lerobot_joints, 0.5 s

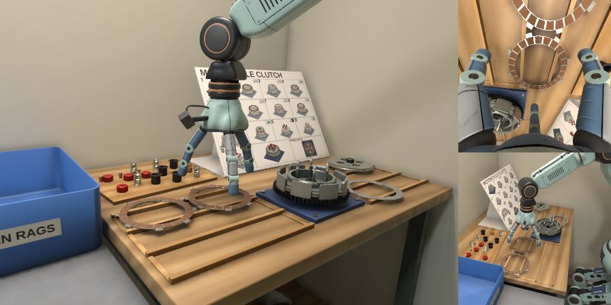R joints -34 27 88 -7 57 50, 434 295 60, -1 0 -100, 97 -23 -1, 142, tips 0 -82 147, 71 41 147, -71 41 147. Torso joints 166. Base. Camera -110 584 258, 85 -47 -24, -48 -88 4
{"j1.pos": -33.7, "j2.pos": 26.7, "j3.pos": 87.9, "j4.pos": -7.2, "j5.pos": 56.8, "j6.pos": 50.3, "grip.pos": 100, "thumb_x.pos": 0.0, "thumb_y.pos": -82.2, "thumb_z.pos": 146.7, "index_x.pos": 71.4, "index_y.pos": 40.6, "index_z.pos": 146.7, "middle_x.pos": -71.0, "middle_y.pos": 40.9, "middle_z.pos": 146.8, "t1.pos": 166.1, "forward.pos": 0.0, "left.pos": 0.0, "turn_left.pos": 0.0}

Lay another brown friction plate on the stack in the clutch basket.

{"j1.pos": -33.7, "j2.pos": 27.0, "j3.pos": 87.9, "j4.pos": -7.1, "j5.pos": 56.5, "j6.pos": 50.8, "grip.pos": 100, "thumb_x.pos": 0.0, "thumb_y.pos": -82.1, "thumb_z.pos": 146.7, "index_x.pos": 71.2, "index_y.pos": 40.6, "index_z.pos": 146.8, "middle_x.pos": -70.9, "middle_y.pos": 40.9, "middle_z.pos": 146.8, "t1.pos": 166.1, "forward.pos": 0.0, "left.pos": 0.0, "turn_left.pos": 0.0}
